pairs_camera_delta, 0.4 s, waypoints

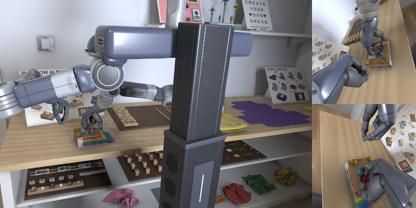R -293 129 1190, 5 98 20, -93 -3 36, 12, tips 16 28 106, 18 64 108, 6 45 62, -10 43 56, -22 42 51. L -423 78 1146, -6 95 30, -55 22 -80, 0, tips 15 -43 124, 24 -51 125, 7 -51 125, -10 -42 60, -22 -40 54. Base. Camera 556, 6 -95 -30

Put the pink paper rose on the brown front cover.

R: position x=+0 y=+1 z=+1 rotation rx=+0.1 ry=+0.0 rz=+0.0 grip=-12 thumb thumb_x=+0 thumb_y=+2 thumb_z=-2 index index_x=+1 index_y=-6 index_z=-3 middle middle_x=+0 middle_y=+0 middle_z=+0 ring ring_x=+0 ring_y=+0 ring_z=+0 little little_x=+0 little_y=+0 little_z=+0 | L: position x=+0 y=+0 z=+0 rotation rx=-0.1 ry=+0.0 rz=+0.1 thumb thumb_x=+1 thumb_y=-3 thumb_z=-1 index index_x=-1 index_y=+2 index_z=-1 middle middle_x=+0 middle_y=+1 middle_z=-1 ring ring_x=+0 ring_y=+0 ring_z=+0 little little_x=+1 little_y=+0 little_z=+0 | base forward=+0 left=+0 turn_left=+0.0
